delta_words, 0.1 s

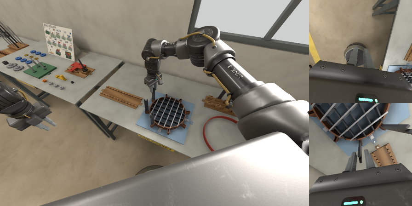R -8 543 526, 0 100 0, -72 0 -69, 24. L -493 470 220, 0 100 0, 63 0 78, 18. Base. Head -15 53. Camera 693, 0 80 60, 100 0 0

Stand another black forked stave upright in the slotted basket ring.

R right 2 up 33 near 1 L right 0 B500500500
